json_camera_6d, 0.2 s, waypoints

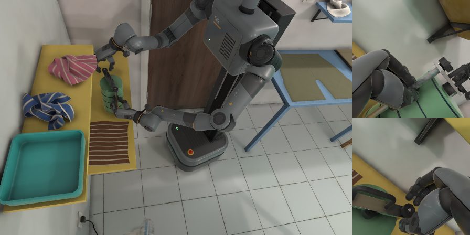R -355 -241 1069, -18 56 81, -96 8 -27, 35, tips 17 21 124, 26 72 125, 6 72 125, -13 40 67. L -300 -96 1086, -47 -77 43, 87 -33 37, 0, tips 17 -42 123, 24 -53 124, 6 -51 123, -13 -55 120. Base. Camera 1026, 14 -56 -82
{"right": {"position": [-0.355, -0.241, 1.069], "rotation": [0.214, 0.825, -0.523, -0.959, 0.077, -0.272], "gripper": 0.035, "thumb": [0.017, 0.021, 0.124], "index": [0.026, 0.072, 0.125], "middle": [0.006, 0.072, 0.125], "ring": [-0.013, 0.040, 0.067]}, "left": {"position": [-0.300, -0.096, 1.086], "rotation": [0.141, -0.548, -0.825, 0.872, -0.326, 0.365], "gripper": 0.000, "thumb": [0.017, -0.042, 0.123], "index": [0.024, -0.053, 0.124], "middle": [0.006, -0.051, 0.123], "ring": [-0.013, -0.055, 0.120]}, "base": [0.000, 0.000, 0.000]}

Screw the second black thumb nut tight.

{"right": {"position": [-0.355, -0.241, 1.069], "rotation": [0.368, 0.798, -0.477, -0.912, 0.209, -0.353], "gripper": 0.035, "thumb": [0.016, 0.020, 0.124], "index": [0.026, 0.071, 0.125], "middle": [0.006, 0.072, 0.125], "ring": [-0.013, 0.040, 0.066]}, "left": {"position": [-0.299, -0.096, 1.085], "rotation": [0.148, -0.551, -0.821, 0.871, -0.321, 0.373], "gripper": 0.000, "thumb": [0.021, -0.065, 0.112], "index": [0.022, -0.034, 0.115], "middle": [0.006, -0.053, 0.125], "ring": [-0.013, -0.052, 0.119]}, "base": [0.000, 0.000, 0.000]}
